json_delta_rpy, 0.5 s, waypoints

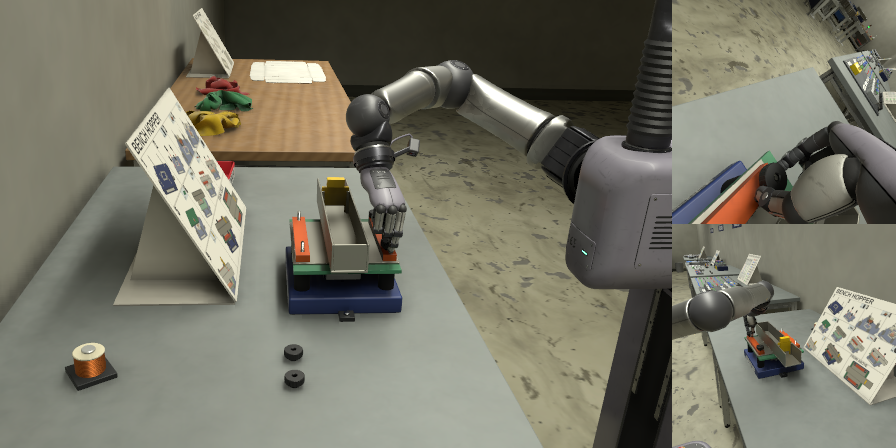R 421 -38 110, 1 -2 -100, -18 98 -2, 10, tips 15 25 104, 12 56 105, 6 38 53, -8 36 47. Base. Camera 612 885 522, -11 -92 -38, -99 10 4

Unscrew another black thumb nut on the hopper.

{"arm": {"position": {"x": -0.2, "y": -2.0, "z": 0.0}, "rotation": {"roll": 1.3, "pitch": 0.3, "yaw": 48.9}, "grip": 0.00, "thumb": {"thumb_x": -2.8, "thumb_y": 16.1, "thumb_z": -5.9}, "index": {"index_x": 3.9, "index_y": -20.8, "index_z": -7.9}, "middle": {"middle_x": 0.0, "middle_y": 0.0, "middle_z": -0.1}, "ring": {"ring_x": 0.0, "ring_y": 0.0, "ring_z": -0.1}}, "base": {"forward": 0.4, "left": 0.0, "turn_left": 0.0}}
